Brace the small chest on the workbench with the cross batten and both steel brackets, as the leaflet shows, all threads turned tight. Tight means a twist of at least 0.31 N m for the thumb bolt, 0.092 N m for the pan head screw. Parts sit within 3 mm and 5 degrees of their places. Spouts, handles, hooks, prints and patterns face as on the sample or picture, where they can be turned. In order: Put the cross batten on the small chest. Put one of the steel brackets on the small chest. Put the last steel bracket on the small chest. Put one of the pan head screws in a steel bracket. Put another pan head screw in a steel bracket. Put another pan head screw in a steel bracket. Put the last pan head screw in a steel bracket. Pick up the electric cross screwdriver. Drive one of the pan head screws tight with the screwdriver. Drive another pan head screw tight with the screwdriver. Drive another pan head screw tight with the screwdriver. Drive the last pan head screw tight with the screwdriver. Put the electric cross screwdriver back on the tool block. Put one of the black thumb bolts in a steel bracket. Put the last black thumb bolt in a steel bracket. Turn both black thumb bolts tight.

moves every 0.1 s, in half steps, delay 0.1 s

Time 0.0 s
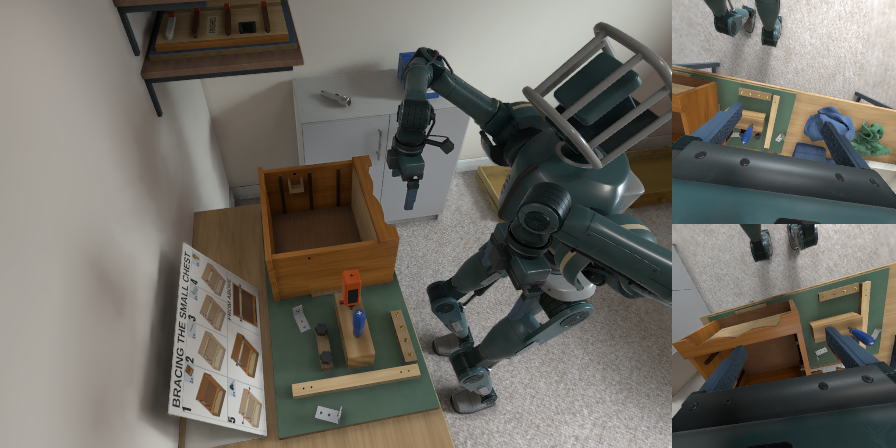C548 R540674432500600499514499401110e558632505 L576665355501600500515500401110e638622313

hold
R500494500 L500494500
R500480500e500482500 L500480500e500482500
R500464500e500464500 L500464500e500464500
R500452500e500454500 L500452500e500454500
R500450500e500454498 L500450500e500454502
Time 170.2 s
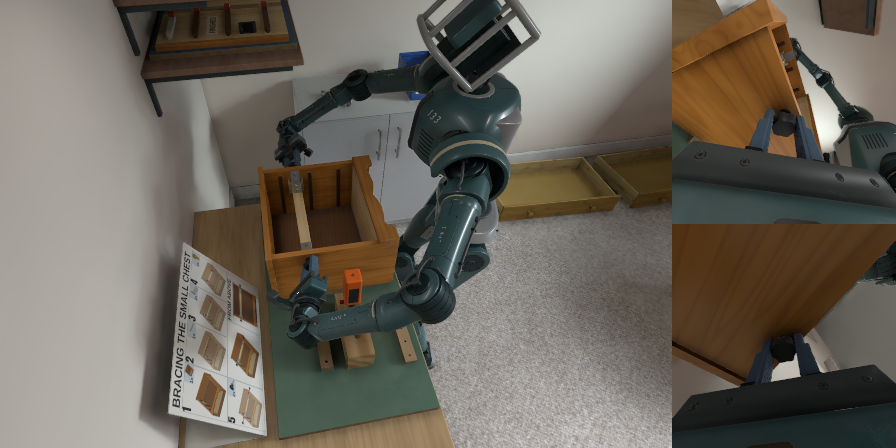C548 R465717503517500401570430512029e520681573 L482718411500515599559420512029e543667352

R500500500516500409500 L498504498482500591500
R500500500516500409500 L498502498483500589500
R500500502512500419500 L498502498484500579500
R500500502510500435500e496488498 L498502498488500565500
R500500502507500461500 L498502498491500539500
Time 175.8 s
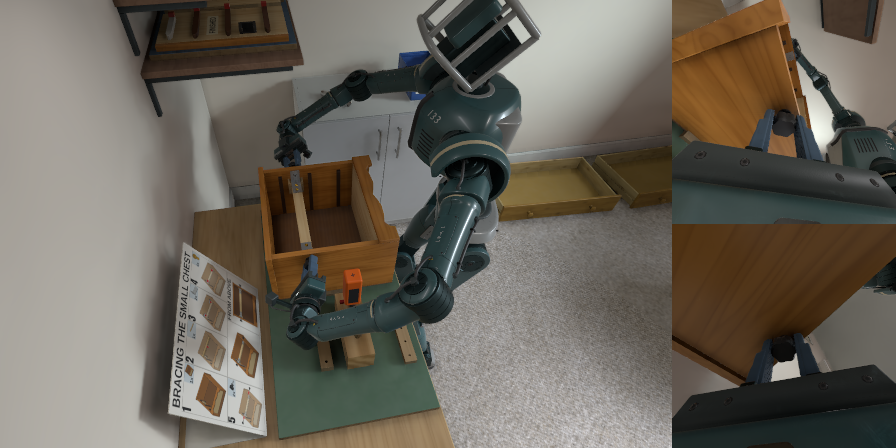C548 R465717503516500401576436513029e520682572 L482718411501513599552416511029e542668353

R500500500514500409500 L498504498483500589500
R500500500514500409500 L498504498482500591500
R500500500515500411500 L498504498483500589500
R500500500512500421500 L496502498484500579500
R500500500510500435500 L498502498486500563500
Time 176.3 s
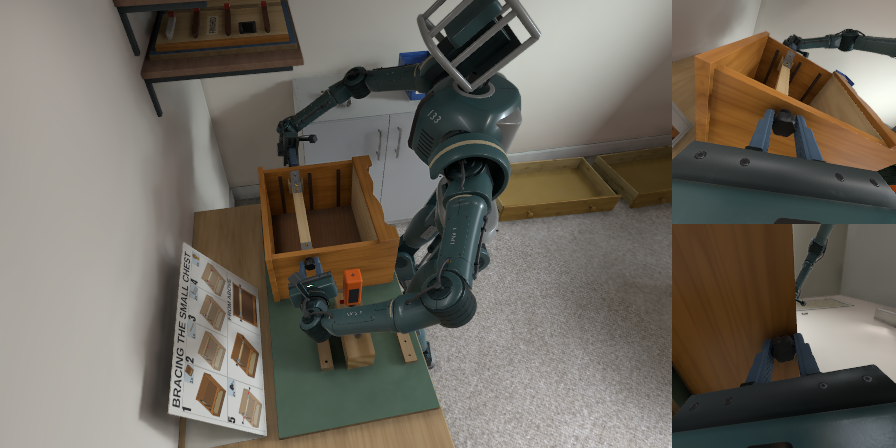C548 R465717503516500401506400501029e519679572 L482718411486524596596482519029e551665349

R500500500505500460500 L498502498491500537500
hold
hold
hold
R500500500500500500510 L500502498498498498510
hold
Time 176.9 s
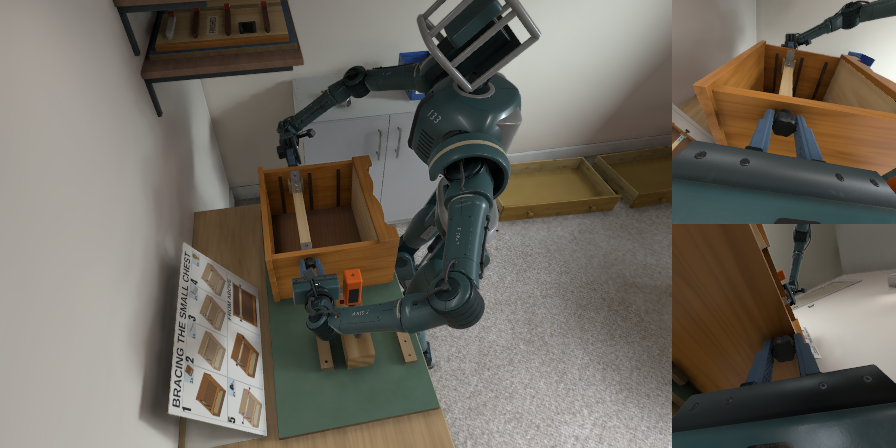C548 R465717503516500401482402497029e519678572 L482719411480525595598505519029e554664348

L500500500500500498500
hold
R500500500496500516500 L498500500504500484500
R500500500492500543500 L500500500507500459500e479500505
R500502500489500571500 L502500502513500431500
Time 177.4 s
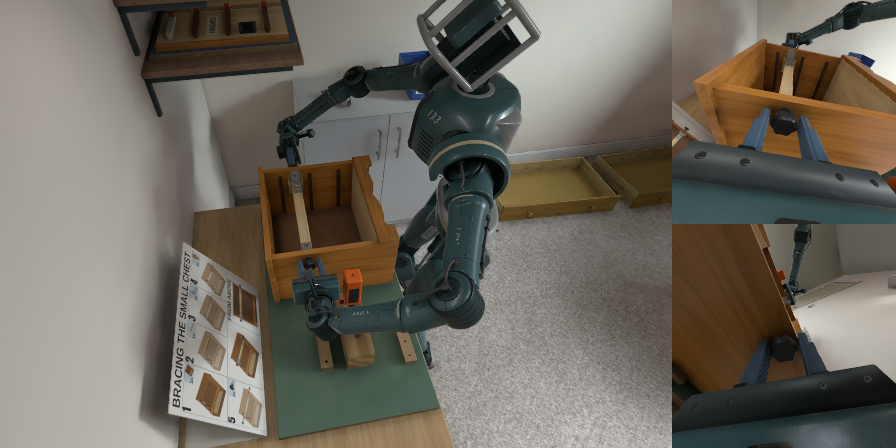C548 R465717503516500401486401498039e519679572 L482719411481525595598501520039e554664348

R500500500485500589500e502506500 L502498502517500411500
R500500500484500597500 L504500501519500402500
R500500500483500601500 L502498500519500400500
R500500500483500603500 L502498500519500400500
R500500500483500603500 L502498502519500400500
